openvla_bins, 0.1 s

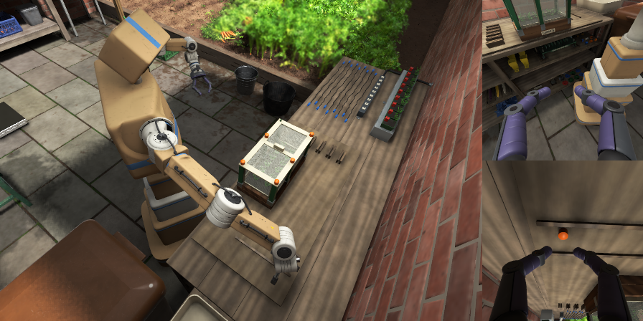R 171 393 969, 15 36 92, -82 -47 32, 34, tips 0 -25 146, 0 25 147. L -222 -415 1484, 35 94 -5, -90 32 -29, 38, tips 0 28 146, 0 -27 146. Base. Camera 1073, 4 -61 -79

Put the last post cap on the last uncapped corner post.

128 128 128 128 128 128 69 128 128 128 128 128 128 128 128 128 128 128 128 78 128 128 128 128 128 128 128 128 128
